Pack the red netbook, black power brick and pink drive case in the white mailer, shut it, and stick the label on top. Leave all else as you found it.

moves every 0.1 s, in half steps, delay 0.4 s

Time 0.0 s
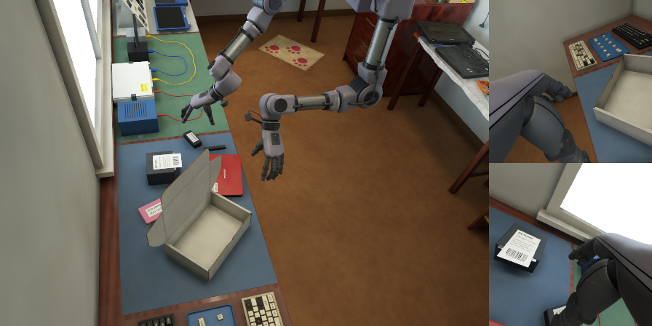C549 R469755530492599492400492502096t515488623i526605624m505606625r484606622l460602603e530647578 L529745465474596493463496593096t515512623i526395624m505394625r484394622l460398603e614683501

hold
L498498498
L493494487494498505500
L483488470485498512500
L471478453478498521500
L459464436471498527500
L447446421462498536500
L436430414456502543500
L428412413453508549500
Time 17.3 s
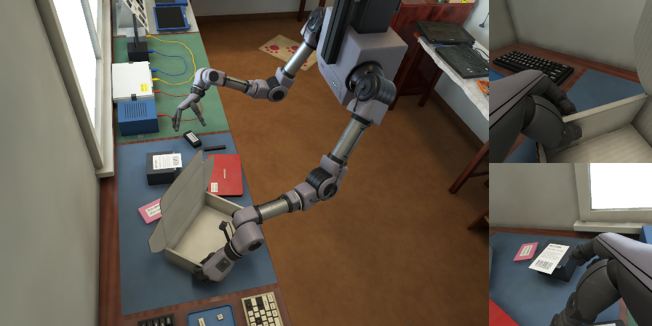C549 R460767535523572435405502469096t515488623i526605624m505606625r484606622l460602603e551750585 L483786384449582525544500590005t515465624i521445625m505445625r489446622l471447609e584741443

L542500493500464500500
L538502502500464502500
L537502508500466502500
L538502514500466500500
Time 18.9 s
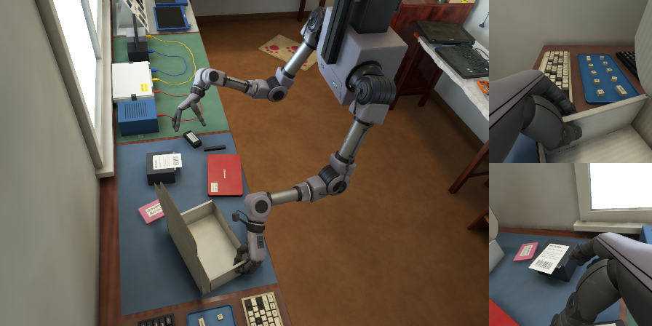C549 R460768535523572435405502469096t515488623i526605624m505606625r484606622l460602603e551750585 L515786387452582468445500584005t515465624i521445625m505445625r489446622l471447609e596753461

L511502523502476500500
L508500517502482500500
L505498511500488500500t502486495m500502499r500504498
L503500508
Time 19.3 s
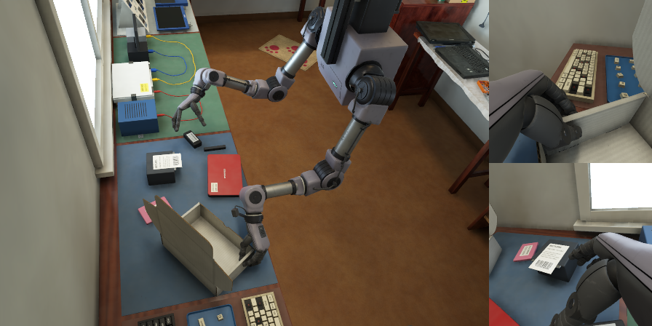C549 R460768535523572435405502469096t515488623i526605624m505606625r484606622l460602603e551750585 L520786394461582458427500568005t515465624i521445625m505445625r489446622l471447609e592754467

L500502504500498500500
hold
hold
Lt501490497i500505499r500502499
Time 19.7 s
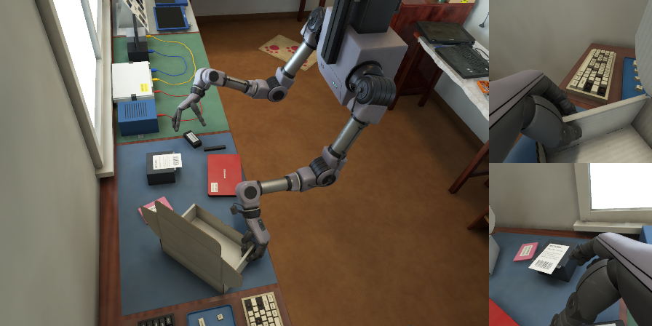C549 R460767535523572435405502469096t515488623i526605624m505606625r484606622l460602603e551750585 L522786397466582454419500559005t515465624i521445625m505445625r489446622l471447609e590754469

Lt500497499i500502500m500501500r500501500
Lt500501500i500499500m500499500r500499500l500499500
hold
Lm500499500r500499500l500498500
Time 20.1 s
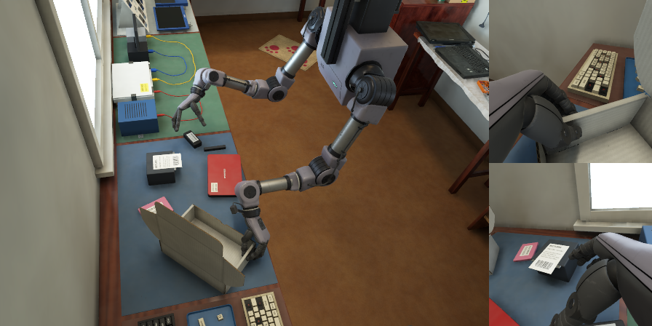C549 R460767535523572435405502469096t515488623i526605624m505606625r484606622l460602603e551750585 L522786398466582453419500559006t515466624i521445625m505445625r489446622l471447609e590754470

Lt500501500i500499500m500498500r500499500
Lt500503500i500497500m500497500r500497500l499497500
Lt500507500i501493500m500492500r499492500l498492500
Lt500509500i501489500m500489500r499492499l497487500
Lt500509500i501488500m500488500r499488499l498488500
Lr499490500l498491500
Lr499492500l499493500
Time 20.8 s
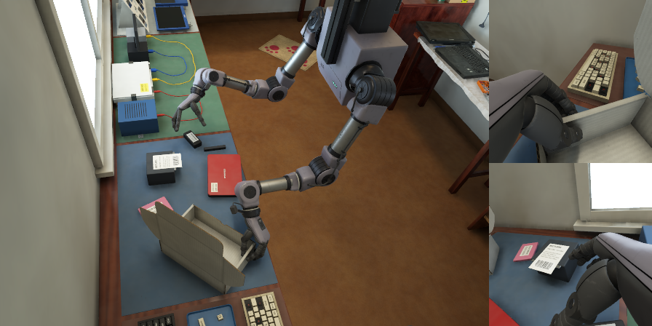C549 R460767535523572435405502469096t515488623i526605624m505606625r484606622l460602603e551750585 L522786398466582453419500559012t515469624i521442625m505442625r488443622l470444609e590754470

Lt500501500
hold
L500496500
R503494506500502498500 L500480500
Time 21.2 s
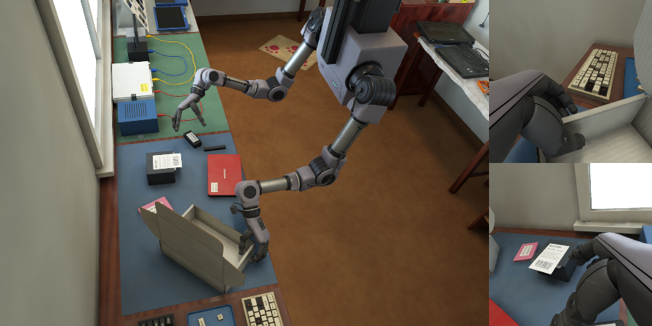C549 R460767535523572435405502469096t515488623i526605624m505606625r484606622l460602603e551750585 L522786398466582453419500559034t515478624i523429625m505429625r487430621l467431609e590754470

R507488513497504494500 L500462500
R511480525495508492500 L500440500
R513474531495510490500 L504430504502500500500
R516468536494512487500 L521444526510508503500
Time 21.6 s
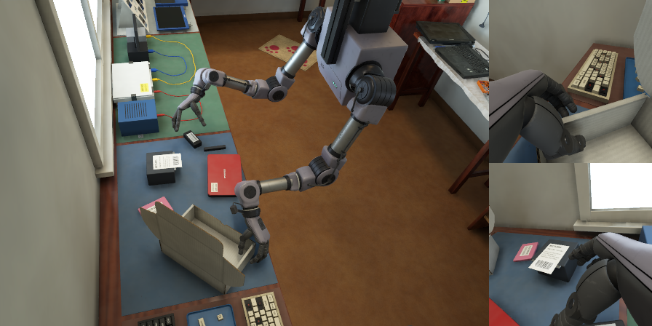C549 R460767535523572435405502469096t515488623i526605624m505606625r484606622l460602603e551750585 L522786398466582454419500559035t515479624i523429625m505429625r487428621l467427609e590754469

R520464540492514485500 L542470552519516506500
R523462546490516485500 L558496570523520510500
R523464546492516485500 L561510576525520509500
R521462542492514485500 L558516574527520509500
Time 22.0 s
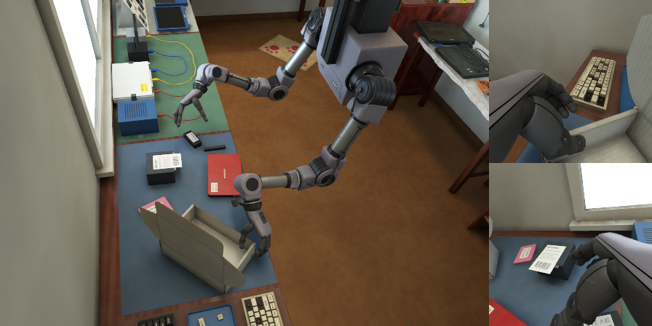C549 R462762541523569431403507475096t515488623i526605624m505606625r484606622l460602603e553752591 L522773399465582455419499559035t515479624i523429625m505429625r487428621l467427609e591754469

R521462542492514485500 L558516574527522511500
R521464542492514485500 L560518574527522509500
R521464542492514485500 L561518576527522509500
R518466538493512487500 L556516574527522509500
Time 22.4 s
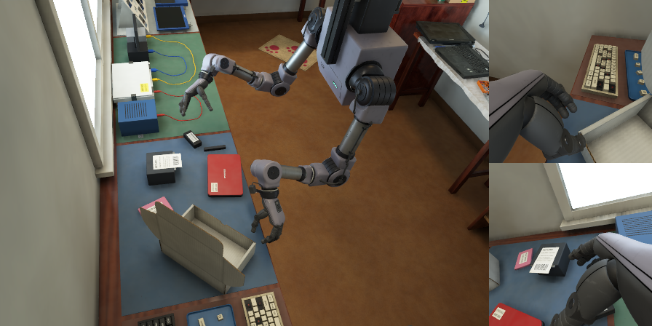C549 R467754550521562424402517486096t515488623i526605624m505606625r484606622l460602603e556753603 L534772414455586476430482569035t515479624i523429625m505429625r487428621l467427609e609758474

R516470534493510489500 L554516571525520509500
R513478525493508491500 L546514555521518508500
R510486515495506492500 L532510539515512506500
R505492506 L514504519508506503500
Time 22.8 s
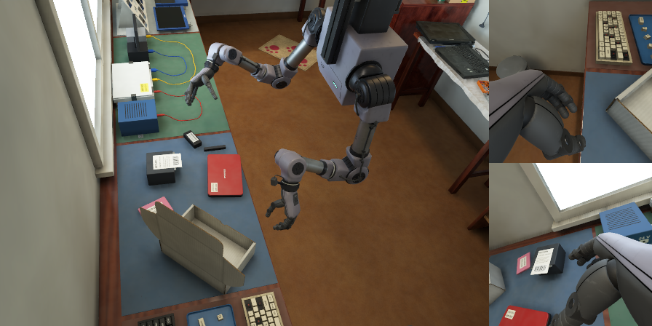C549 R471746558520555419404527495096t515488623i526605624m505606625r484606622l460602603e558751617 L547776431446584501443463574035t515479624i523429625m505428625r487428621l467427609e629758480

R500496502
hold
hold
hold
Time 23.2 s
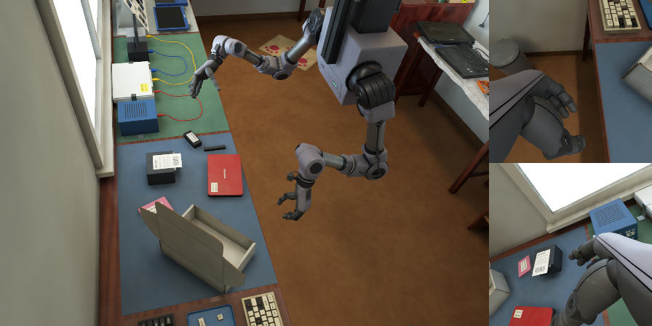C549 R474741563518550416406533499096t515488623i526605624m505606625r484606622l460602603e559748625 L556778443443580518454450573035t515479624i523429625m505428625r487428621l467427609e643755482

hold
R498500502
hold
hold
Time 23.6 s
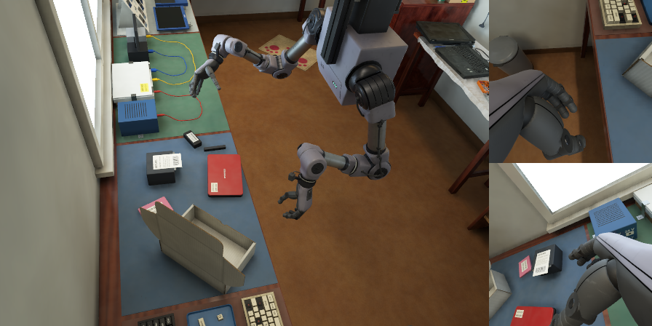C549 R474741563518550416406533499096t515488623i526605624m505606625r484606622l460602603e559748626 L555778443443580519454450573035t515479624i523429625m505428625r487428621l467427609e643755481

hold
Lt505498500i500495501m500499500
Lt529484498i502479500m500486503r500495501l500499500
Lt548463485i505450490m500459502r498478502l498491499
